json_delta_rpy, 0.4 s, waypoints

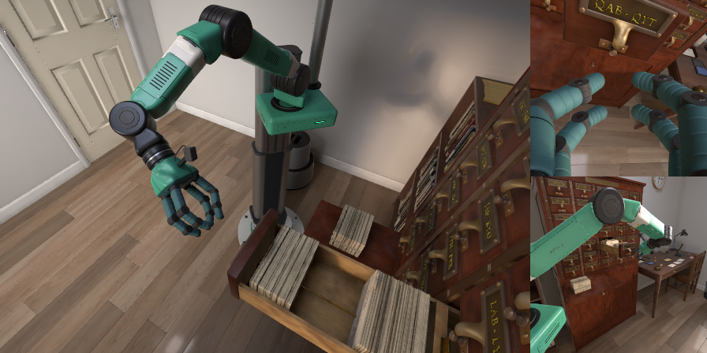R 605 -376 1191, 73 43 -54, 66 -66 37, 25, tips 18 -20 146, 18 20 147, -18 20 147, -18 -20 147. Camera 913 -352 1637, -66 21 -73, 27 96 3

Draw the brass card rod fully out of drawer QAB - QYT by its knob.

{"arm": {"position": {"x": 50.9, "y": 39.2, "z": -43.4}, "rotation": {"roll": 0.0, "pitch": 0.0, "yaw": -0.1}, "grip": 0.20, "thumb": {"thumb_x": 0.0, "thumb_y": -0.1, "thumb_z": 0.0}, "index": {"index_x": 0.0, "index_y": 0.3, "index_z": 0.1}, "middle": {"middle_x": 0.0, "middle_y": 0.3, "middle_z": 0.1}, "ring": {"ring_x": 0.0, "ring_y": -0.3, "ring_z": 0.1}}}
